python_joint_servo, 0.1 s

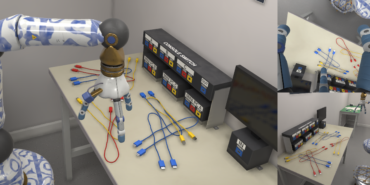R joints 31 -1 3 87 0 94 -118, 371 -164 344, 0 0 -100, 0 100 0, 142, tips 0 -82 147, 71 41 147, -71 41 147. Torso joints 499. Base. Camera 108 -864 909, 37 76 -53, 92 -40 7
arm.servo_j([0.533, -0.015, 0.047, 1.516, 0.001, 1.640, -2.057])
arm.gripper.move(0.142)
arm.move_thumb(0.000, -0.082, 0.147)
arm.move_index(0.071, 0.041, 0.147)
arm.move_middle(-0.071, 0.041, 0.147)
torso.move(0.499)
base.move(0.000, 0.000, 0.000)

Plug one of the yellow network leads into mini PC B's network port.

arm.servo_j([0.528, -0.013, 0.052, 1.520, 0.003, 1.639, -2.033])
arm.move_thumb(0.000, -0.079, 0.147)
arm.move_index(0.068, 0.039, 0.147)
arm.move_middle(-0.068, 0.039, 0.147)
